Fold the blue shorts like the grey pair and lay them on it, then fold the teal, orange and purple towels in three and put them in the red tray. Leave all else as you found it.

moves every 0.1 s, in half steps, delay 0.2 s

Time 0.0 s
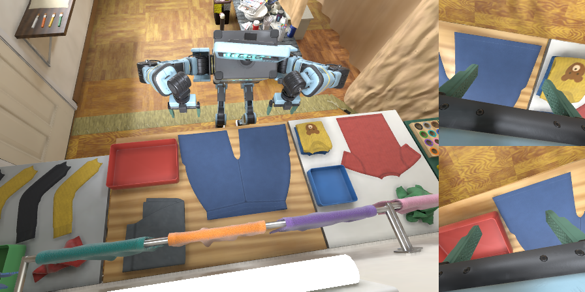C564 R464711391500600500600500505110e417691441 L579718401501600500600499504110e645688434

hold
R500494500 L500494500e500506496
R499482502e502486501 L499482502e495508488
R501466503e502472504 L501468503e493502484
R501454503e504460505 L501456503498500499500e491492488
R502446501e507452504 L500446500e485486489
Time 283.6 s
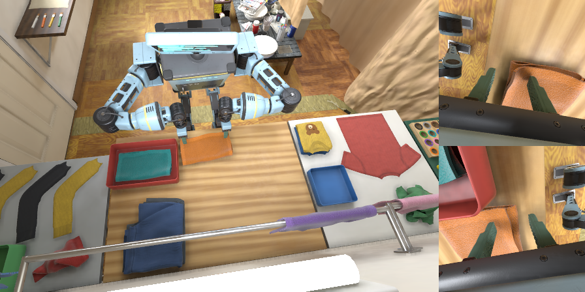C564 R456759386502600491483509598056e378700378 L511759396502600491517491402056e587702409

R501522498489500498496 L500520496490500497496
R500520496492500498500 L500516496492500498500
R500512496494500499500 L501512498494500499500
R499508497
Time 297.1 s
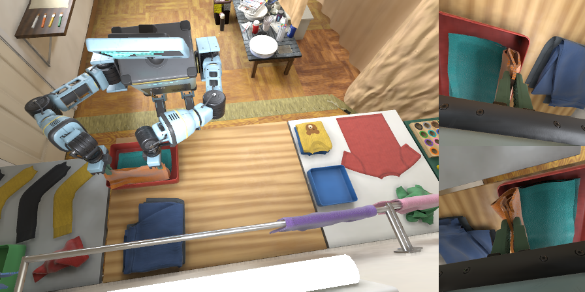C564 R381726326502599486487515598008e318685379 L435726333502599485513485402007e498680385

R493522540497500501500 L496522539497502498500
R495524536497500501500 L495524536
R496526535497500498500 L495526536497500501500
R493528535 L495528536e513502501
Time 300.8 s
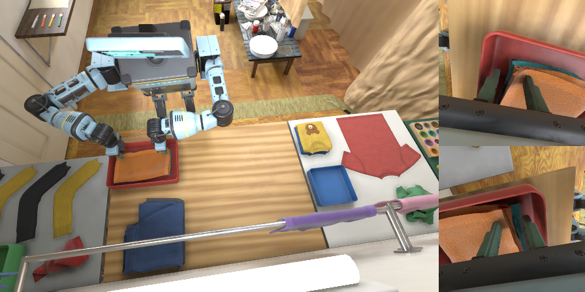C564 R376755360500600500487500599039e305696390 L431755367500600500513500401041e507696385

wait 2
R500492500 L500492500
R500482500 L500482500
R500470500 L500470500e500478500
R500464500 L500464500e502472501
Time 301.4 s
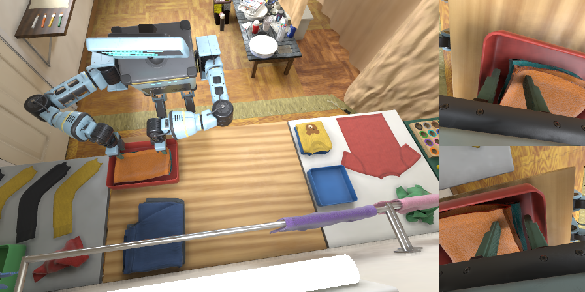C564 R377754360500600500487500599041e305695390 L431754367500600500513500401040e507696385

R500456500 L501456498
R500452500 L501452498
R503448499498500499500 L501448498497500501500
R504446498496500500503 L501448498496500500503
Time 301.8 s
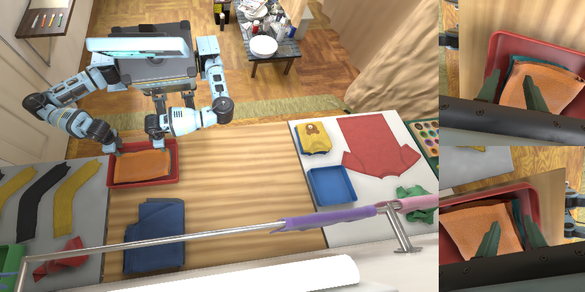C564 R376745360500600500487500599041e305693390 L431745367500600500513500401040e507691385

R505448496494500499500 L505448496494500499500
R507452492491500499505e504476498 L507452492492500498503e502484501
R512456484485500498500e506476497 L512454486485500498500e509464508
R520456477477498496504 L520458481476498498504
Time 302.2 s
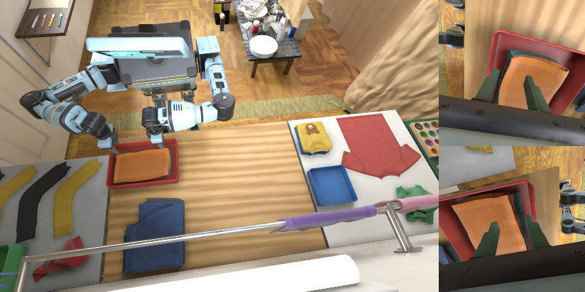C564 R377734359501600496487504599046e305689390 L432734366500600496513496401046e507685386

R526458471470498496500 L527456474468498495500
R530462469465498496503 L530464471466498494504
R533466466464498495500 L532466468465498493500
R534468464462498494503 L533468466462498494503
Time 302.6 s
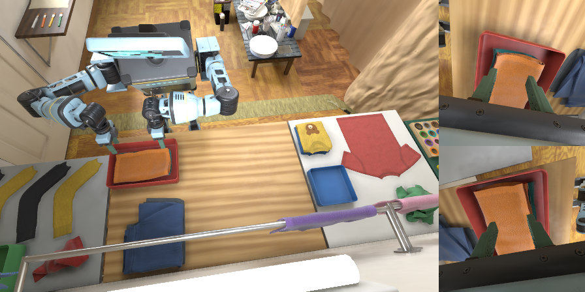C564 R382725354503597478486522596053e307685389 L436725362503597477514477404054e510677388

R534470464465498493500 L532472468464498495500
R533474466466498494503 L531474470468500495500
R532478468468500495500 L531476470471500495500
R534478469471500495500e518490485 L532478468471498495505e522480515
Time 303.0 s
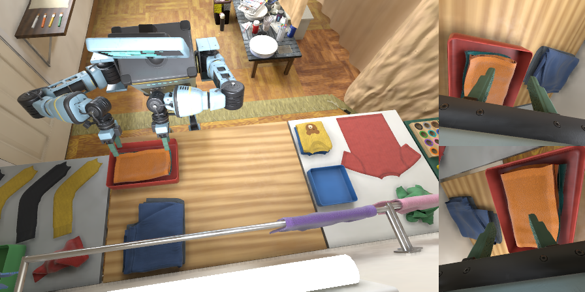C564 R389718346508588453486548587059e310683386 L443718355507588452514452414057e516672391

R535478467471500495500 L534478469469498494500
R536478465470498496505 L536478470471498495503
R539480465471498495500 L537480468471500495500
R540480466471500495503 L536480465471500495500
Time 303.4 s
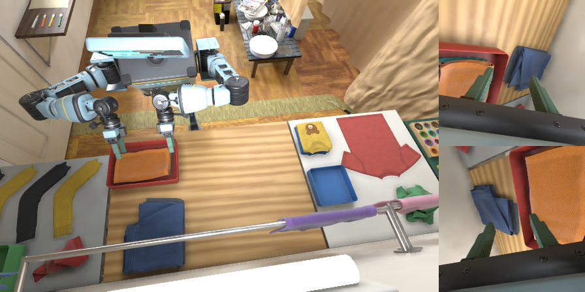C564 R397713339510575434488567574064e314681383 L451713348511574434512433427065e521668394

R540480466470500496500 L536482465471500495500
R539482465470500496500 L535482467471498495505
R538484466471498495500 L537484468471498495500
R537486468471498495505e529504482 L535486467471500495500
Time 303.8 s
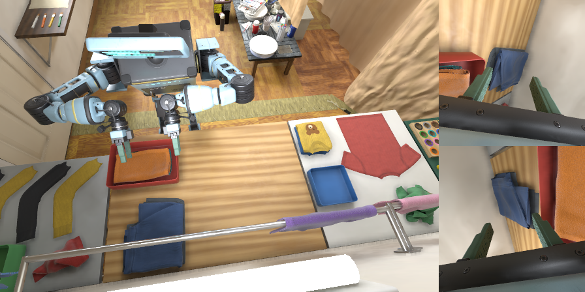C564 R405709332513558419490582557068e320682378 L458709341513558420509419443070e527668397

R536488470471500495500 L534488469471500495500e520506509
R536488470469500494500 L533490471468498495504e515506506
R533490471469500494500 L530490471468498495500
R532494472471500495500 L529494473471500495500
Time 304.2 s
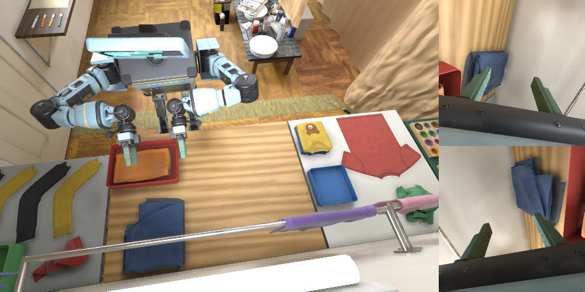C564 R414706325515538409494592538073e327683373 L466706334516538409506408462074e531669399

R531492474471500495500 L529492473471500495500
R528494475470500496504 L528494475471500495500
R526496478472500496500 L525496477473500494500
R523494481475498495500 L521496480475500495503
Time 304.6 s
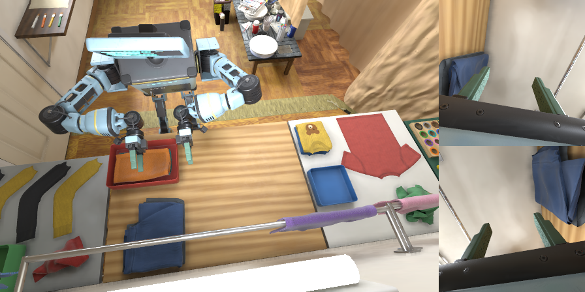C564 R420705319517517403498599516073e333688370 L472705328517516403503401484074e535672400

R519496483479500497500 L519496483479500497500
R518496485480500498500 L518496485481500496500e504510500
R516498488483500497500 L514498487483500497500e501508498
R510500490486500497500 L510498490486500497500e501508498
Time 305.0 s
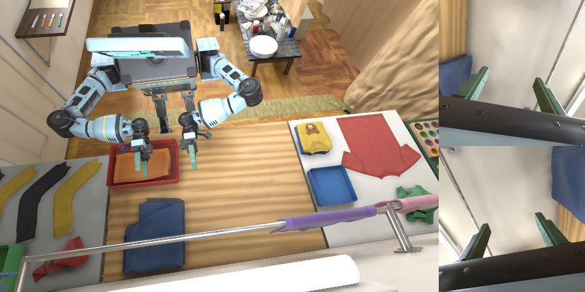C564 R425704315517499401500600499077e339692367 L476704324517499401500400501077e537677400

R508498491489500498500 L508500493489500498500e503508499
R506500494493500500500 L508500493494500499500e498504499
R505500499496500500500 L505500496496500500500
hold
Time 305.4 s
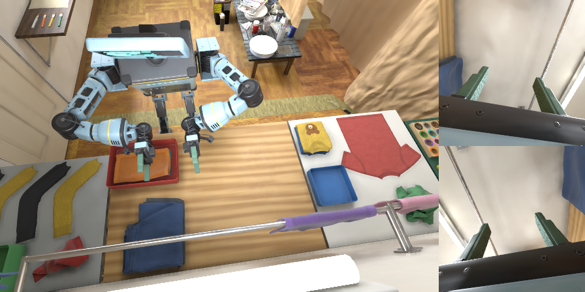C564 R428703313517489402502599489077e342695366 L479704322517489402498401511077e537678399

L500500500500500500500
hold
hold
hold
R498500499
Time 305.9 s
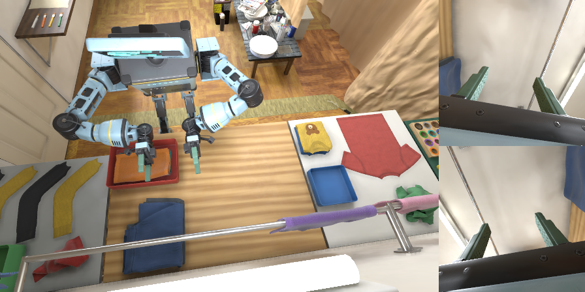C564 R428704313517488402502599488077e343695366 L479703321517488402498401512077e537679399

hold
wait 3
B501502500
B502505500
B503509500
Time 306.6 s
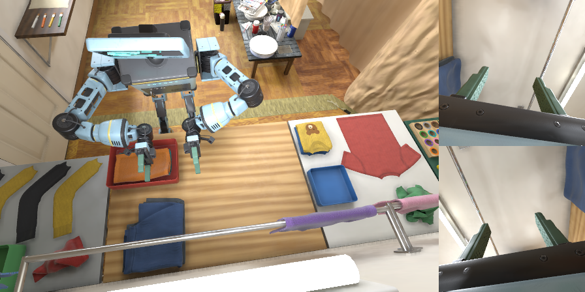C564 R428704313517488402502599488077e342695366 L479703321517488402498401512077e537679399

B504512500
B505515500
B506517500
R500500500 B507520500
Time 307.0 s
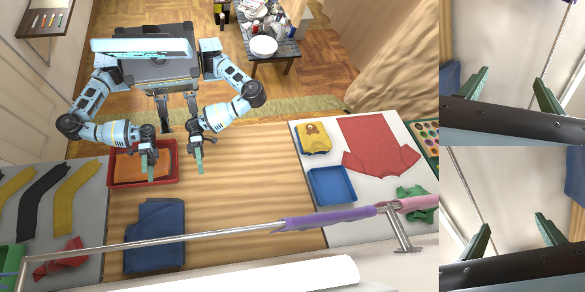C564 R432704312517488402502599488077e346695365 L484703321517488402498401512077e540679399

B508523499
B509525499
B510527500
B511530500
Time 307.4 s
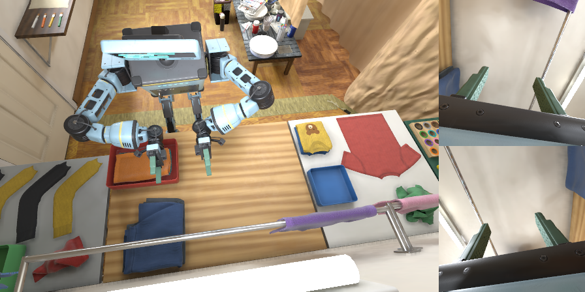C564 R441703310517488402502599488077e355695364 L493703319517488402498401512077e549679397

B511532500
B511533499
B512535500
B513536500
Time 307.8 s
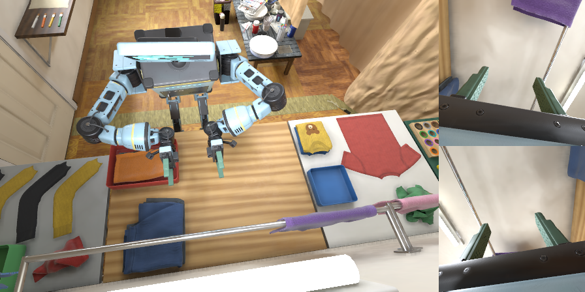C564 R455704308517488402502599488077e368695362 L506704317517488402498401512077e562679395

B513538500
B514539499
B514539499
B514539499
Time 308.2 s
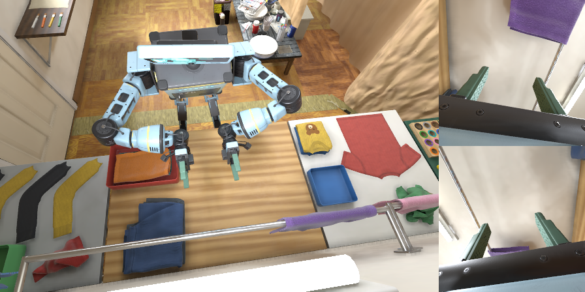C564 R471704305517488402502599488077e384695359 L523704314516488402498401512077e578679392

B514540500
B514540500
B514540500
B514539499
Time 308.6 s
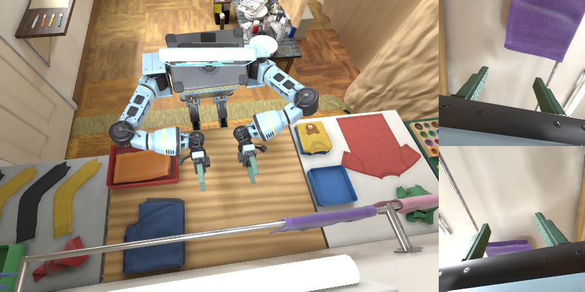C564 R489704302516488402502599488077e401695356 L540703311516488402498401512077e596679389

B513539499
B513538500
B513537500
B513536500
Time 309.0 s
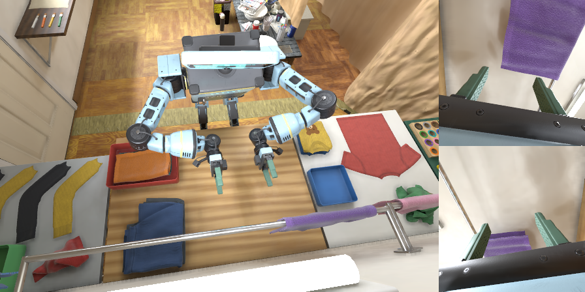C564 R506704299516488402502599488077e419695353 L558704307516488402498401512077e614679385

B512534499
B511532499
B511531500
B510529500
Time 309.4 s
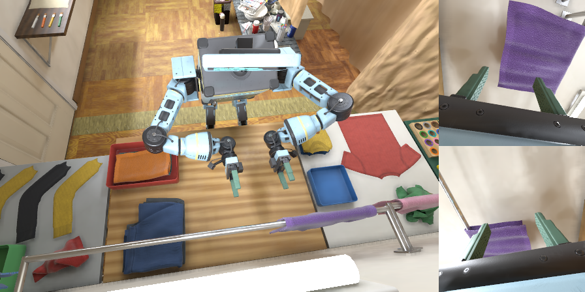C564 R522704296516488402502599488077e435695350 L574704305516488402498401512077e630679383

B509526500
B508524500
B508521500
B507519499
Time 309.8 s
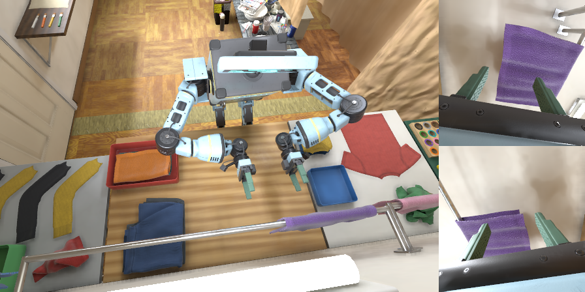C564 R535704294516488402502599488077e448695348 L586704302516488402498401512077e643679380

B505516499
B504513500
B504510500
B503507500
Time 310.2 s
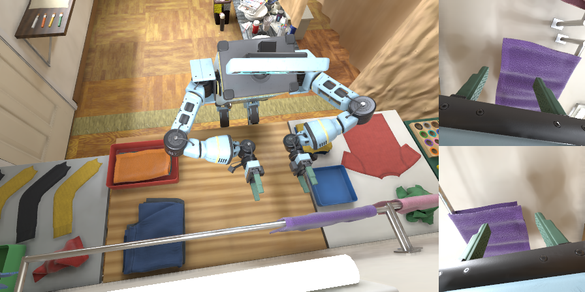C564 R543704293516488402502599488077e457695347 L594704301516488402498401512077e652679379

B502504500
hold
hold
hold
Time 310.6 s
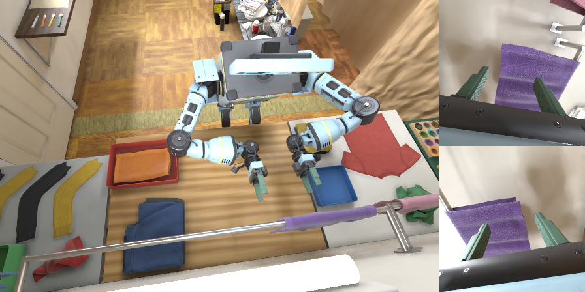C564 R545704292516488402502599488077e460695346 L597704300516488402498401512077e655679378

hold
hold
R502502497496500500503 L502502497496500500500
R505504491489500498500 L505504491489500498500
R509508484485498498500 L508506486483500497500
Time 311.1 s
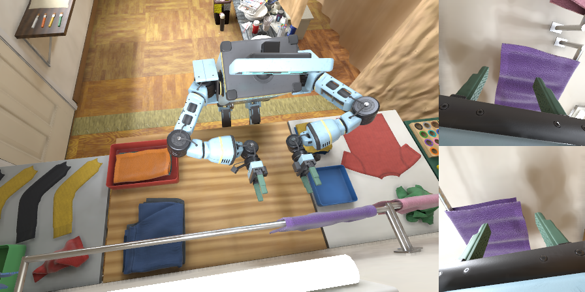C564 R545704292516488402502599488077e460695346 L597703300516488402498401512077e655679378

R510508483481498496500 L510506483481498496503
R512510484480498495500 L510508483480498495500
R513510482477498496500 L509506484480498495500
R511510481479500497500e514514496 L512508484479498497500e485520489
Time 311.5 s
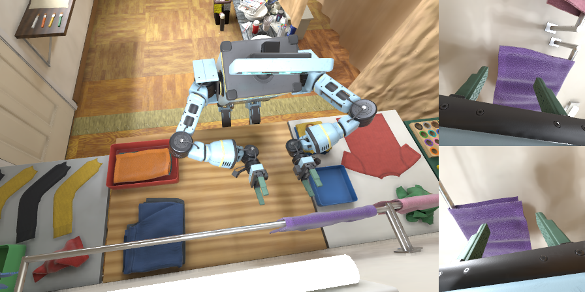C564 R547705289516477404504597478080e462698345 L598704298516477404496403522080e654682376

R510510483479500497500e524514495 L510506483479500497500
R510506487483500497500 L507506488481500496500
R508506491488498497500 L505504491488500497500e498526496
L503502495494500499500
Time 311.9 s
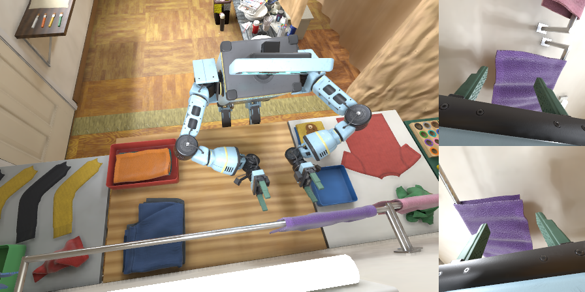C564 R549707286516462409507592462080e467702344 L600706294516462409493408538080e651687374

R501502498497500501500
hold
hold
R500496496 L502498497
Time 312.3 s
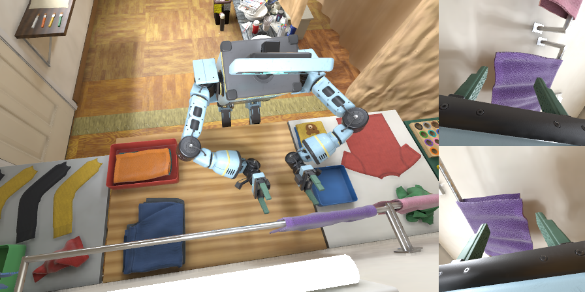C564 R550708284516456412508590457080e469704344 L601706293516456412492410543080e651690374

R501490491500500500503 L502496492
R503486486 L503494486498500499500
R504482481498500499500 L502492480498500499503
R506480478 L502492476
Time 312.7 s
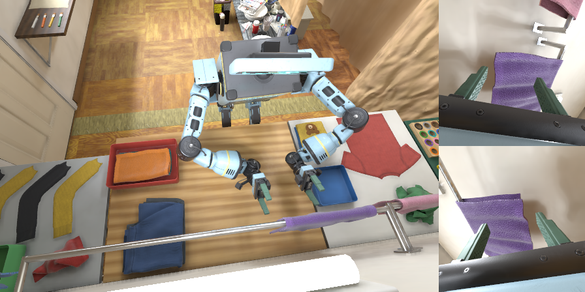C564 R550707283516456412507590457082e470704344 L601706292516456411492410543080e651690374

R505480475 L503490474499500502500
R505482475 L505490475
R506484473498500499500 L505492475498500499500
R505488471 L504492472e486496492
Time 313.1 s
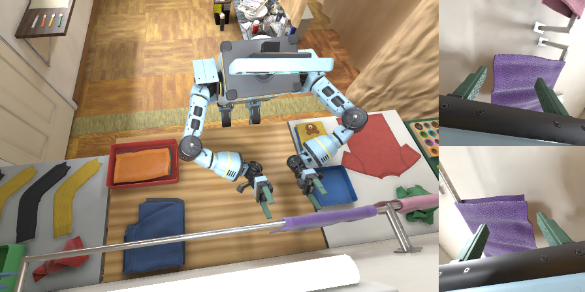C564 R551703279516455412508589456083e471702344 L602704287516455412492411544083e650690373

R506490469e513490498 L505492468
R505490468e515488497 L506490466
R506488466 L507490467
R505496475 L505496475
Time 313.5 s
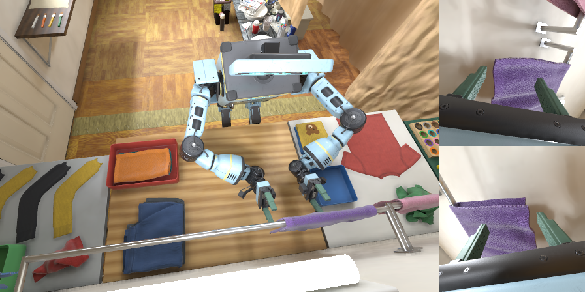C564 R553700272516454412508589455083e473701343 L603703281516454412492411545083e648690372

R503488486 L503486486
R501486494 L501486494
R501486498 L501486498
R500492500 L500492500
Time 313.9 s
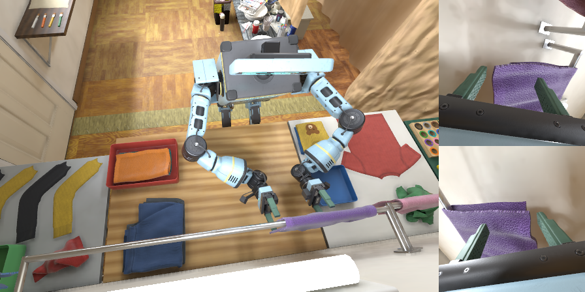C564 R554698267516454412508589455083e476700343 L604700276515454412492411545083e646689371

hold
hold
R499498502500500500496 L501498498500500500495
R498498503500500500489 L500498496500500500488
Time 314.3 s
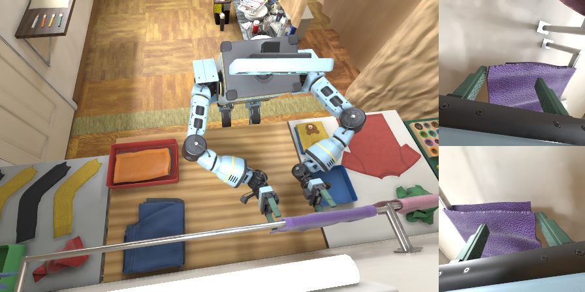C564 R554696267516454412508589455083e476699343 L604698275516454412492411545083e646688371

R498500503 L501500498
R501502503500500500492 L499504502500500500492
R501504503 L501504503
R501504503500500500490 L499504502500500500490
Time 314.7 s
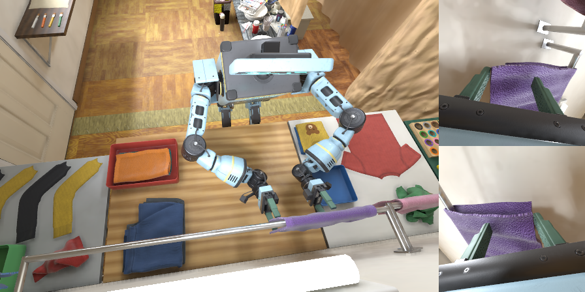C564 R554696267516454412508589455065e475699343 L604698275516454412492411545065e646688371

R498504503500500500492 L499504502500500500490
R498504503500500500493 L498504503500500500490
R499504502 L500504504500500500490
R501506503500500500490 L501504503500500500490
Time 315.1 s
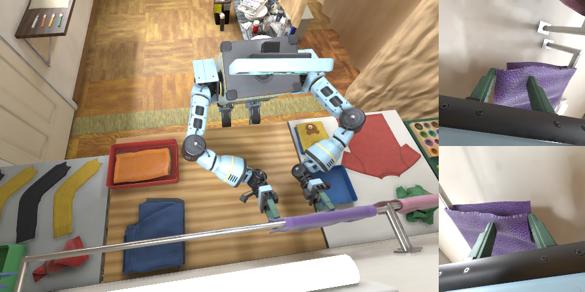C564 R553697268516454412508589455055e475700343 L604699276516454412492411545046e646689371

R502506501 L500506500500500500490
R502506501500500500490 L500506500500500500492
R501504498 L500504500
R501504498500500500490 L501504498500500500492
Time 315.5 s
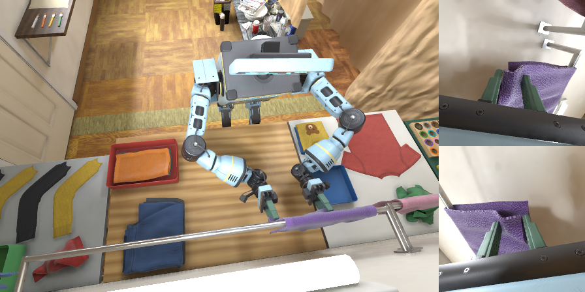C564 R553698268516454412508589455031e475700343 L604700276516454412492411545027e646689371

R499504497500500500490 L500506496
R500506496500500500494 L500506496500500500495
R500506496 L500504496
R500506496500500500493 L502504497500500500493
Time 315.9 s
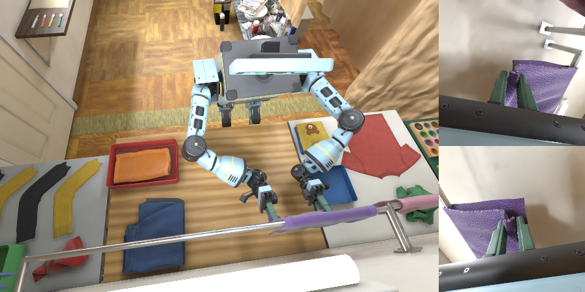C564 R554699268516454412508589455013e476701343 L604701275516454412492411545014e646690371

R500506496500500500493 L501506498500500500493
R502506497 L499506497500500500494
R501504498 L499504497500500500494
L501502498500500500494
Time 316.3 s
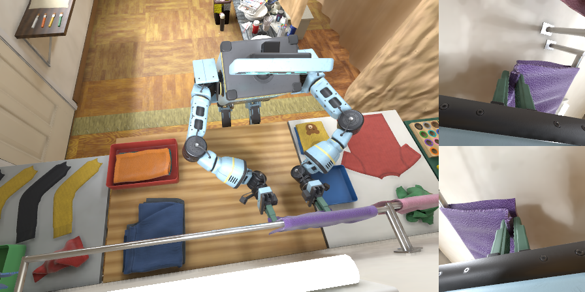C564 R554700267516454412508589455008e476702343 L604702275516454412492411545012e646691371

L500502500
hold
hold
hold
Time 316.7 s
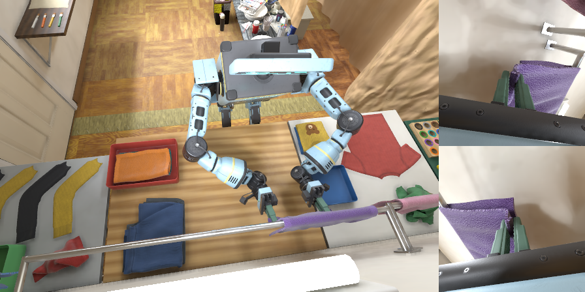C564 R554700267516454412508589455008e476702343 L604703275516454412492411545011e645692370

hold
hold
hold
hold
hold
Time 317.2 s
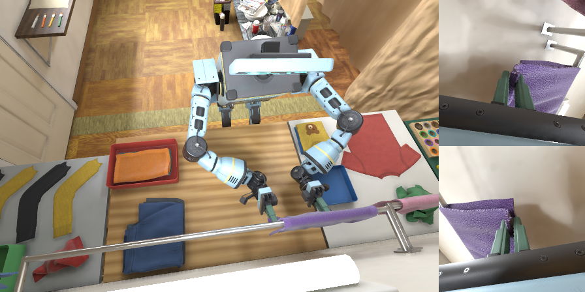C564 R554700267516454412508589455008e476702343 L604703275516454412492411545011e645692370

R498498508502500501500e496488500 L497496510502500501500
R496494519504500500500 L495492520504500500500
R495488529506500501500 L495486532506500501500
R495484536508500502500 L495482541508500502500e521474512
R492476542509500501500 L492476546510500503500e522466515
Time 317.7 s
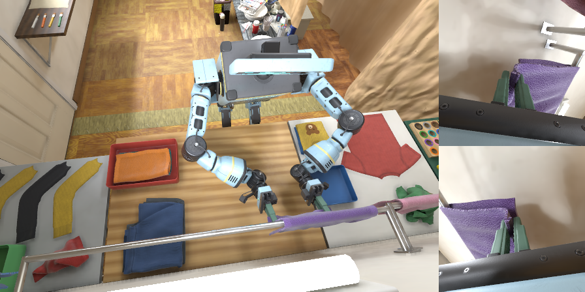C564 R553700269516456412508590456008e475700343 L604702277516456412492410544011e647690371

R491470548511500502500e485486503 L491468552511500502500e526462519
R490458550511500502500e471464506 L490456554511500502500e528458520
R489456551512498503490e471458506 L492452553512500503500e528460523
R488444549512500503500e472456509 L494440550512500503500e527454529
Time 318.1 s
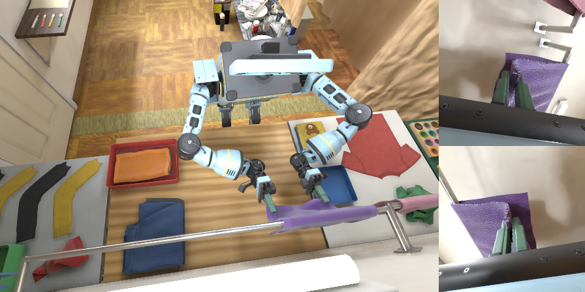C564 R552695277516462409507592462005e469697344 L602697286516462409493407537011e652684375

R489438547512500503500e476456509 L494434547512500503500e520446530
R491430543512500503500e481452510 L494428543511500502500
R490428538511500502500 L497424537511500502500
R492426530511500502500 L497424529510500503500
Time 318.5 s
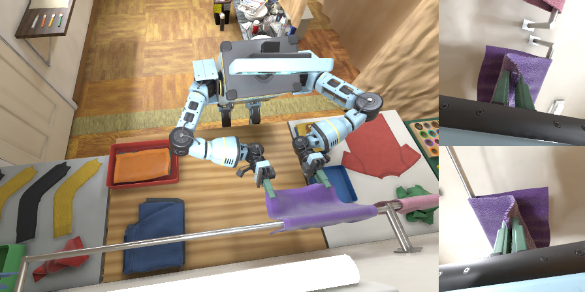C564 R549683288517471406505596471004e463687346 L601685297517471406495404528011e657673381

R494428522511500502500e490450513 L499426522510500503500
R496426516511500502500e495448513 L499424518511500502500e511474525
R494424515509500501500e497452514 L500420516508500502500e511482520
R495422513508500502500e498454515 L499420513508500502500e508490514
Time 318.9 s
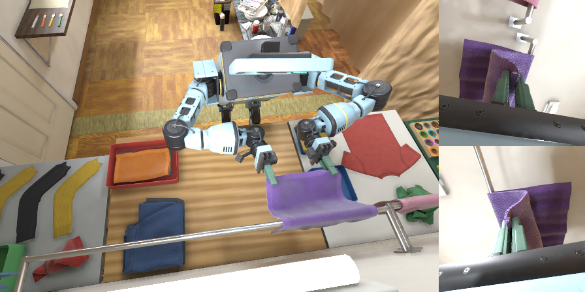C564 R548668295518479404504598479004e460678348 L600669304517479404496402521011e660664387

R496420511508500502500e500454516 L498416511506500501500e505494507
R497422510509500501500e504456516 L499418509506500501500e501496503
R499418506509500501500e507456516 L500418507508500502500e496492500
R498420503508500502500e509456517 L501420505509500501500e489488498
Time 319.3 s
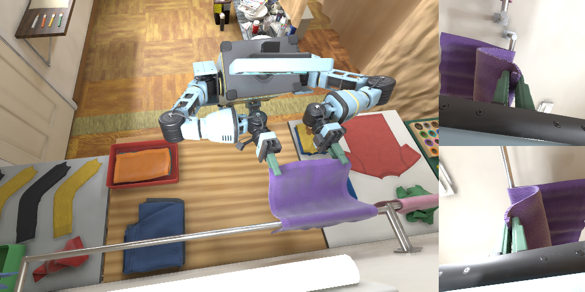C564 R546651297518485403502599485004e460667351 L600651307518485403497401515011e662661391

R497420501508500502500e511458518 L502420501509500501500e484486496
R497420501511500502500e517464514 L500418500508500502500e479484493
R500420500511500502500e525476505 L500420500508500502500e474484490
R500426500509500501500e530484501 L503426499510500503500e473484487
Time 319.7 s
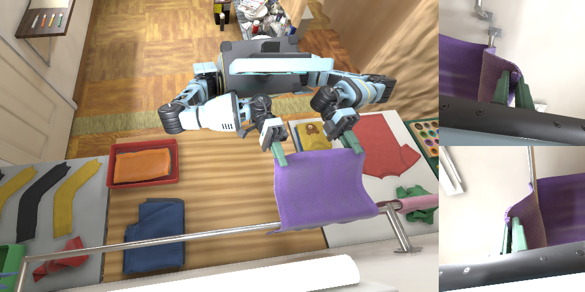C564 R546634298518491402501600492004e461658355 L600634308518492402498400508011e660658390

R499434497509500501500e533490496 L504432498508500502500e473480491
R498442496508500502500e530486501 L502442497506500501500e473482491
R498454496506500501500 L501454498506500501500e474488490
R501464498504500500500 L501466498504500500500e479490493
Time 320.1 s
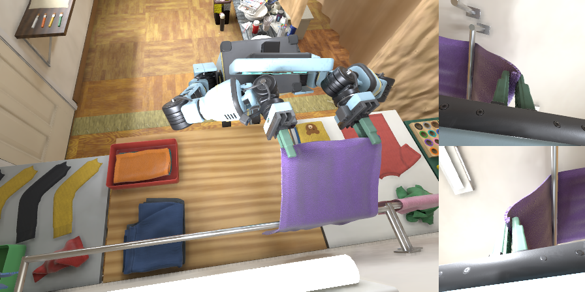C564 R546618298518499402500600499004e468654355 L601618308518499402500400501012e654654388

R501472498e518492501 L501474498503500499500
R501486498 L501486498
hold
hold
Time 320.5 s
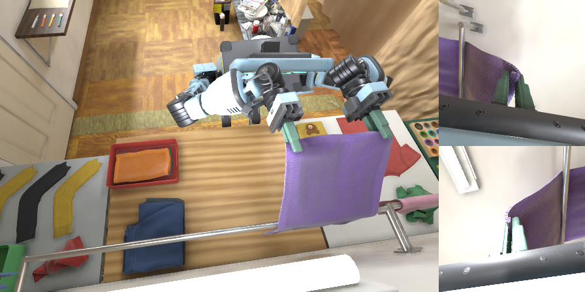C564 R546609297518503402499600503004e472650356 L601610307518503402500400497012e650652387

hold
hold
L500500500502500501500
hold
